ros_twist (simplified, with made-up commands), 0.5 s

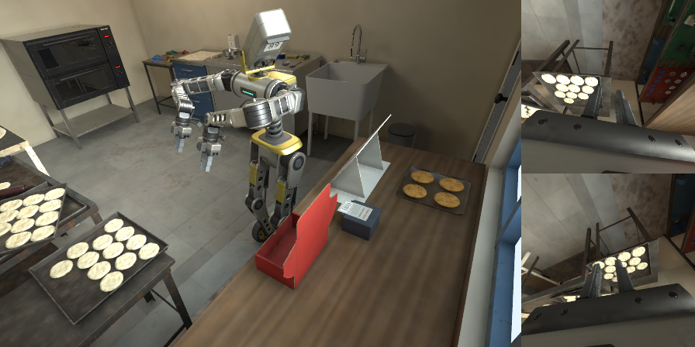R 435 -183 200, 42 1 -91, -3 100 -1, 25. L 429 59 200, 42 2 -91, -3 100 1, 25. Base. Camera 862 1031 865, -49 -66 -57, -76 64 -9

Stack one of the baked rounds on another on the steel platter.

right_twist: {linear: {x: 0.000, y: 0.000, z: 0.000}, angular: {x: 0.00, y: 0.00, z: 0.00}}
right_gripper: {position: 0.025}
left_twist: {linear: {x: 0.000, y: 0.000, z: 0.000}, angular: {x: 0.00, y: 0.00, z: 0.00}}
left_gripper: {position: 0.025}
cmd_vel: {linear: {x: -0.038, y: 0.000}, angular: {z: -0.012}}
